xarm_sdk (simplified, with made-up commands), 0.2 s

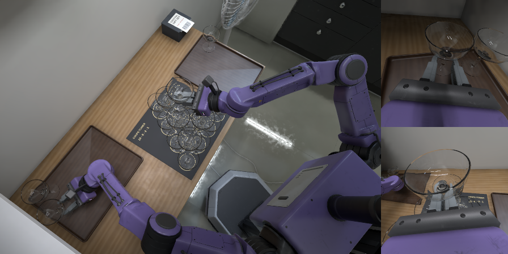R 605 121 255, 74 52 -42, 57 -82 0, 9. L 593 673 48, 1 91 -42, 100 -1 -1, 36. Base. Camera 353 324 910, 21 -24 -95, -63 -77 6
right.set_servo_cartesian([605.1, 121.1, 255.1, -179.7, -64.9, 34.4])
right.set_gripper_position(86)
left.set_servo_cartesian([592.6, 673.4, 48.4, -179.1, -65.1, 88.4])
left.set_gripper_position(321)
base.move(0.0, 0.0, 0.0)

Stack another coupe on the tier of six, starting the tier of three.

right.set_servo_cartesian([607.8, 122.6, 249.7, -179.7, -65.1, 34.4])
right.set_gripper_position(0)
left.set_servo_cartesian([591.9, 701.4, 37.6, -179.6, -65.1, 88.6])
